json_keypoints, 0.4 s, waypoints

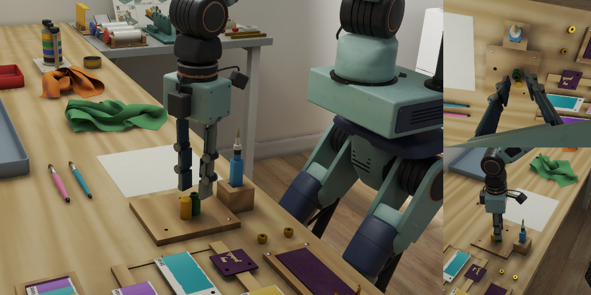R 534 153 74, 0 0 -100, -33 94 0, 34. Camera 963 935 520, -48 -78 -39, -86 51 4
{"arm": {"points": [534.6, 152.3, 193.6, 543.4, 127.1, 73.6, 525.6, 178.0, 73.7]}}

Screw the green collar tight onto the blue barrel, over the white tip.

{"arm": {"points": [534.9, 151.1, 166.7, 543.8, 126.0, 46.6, 525.9, 176.8, 46.7]}}
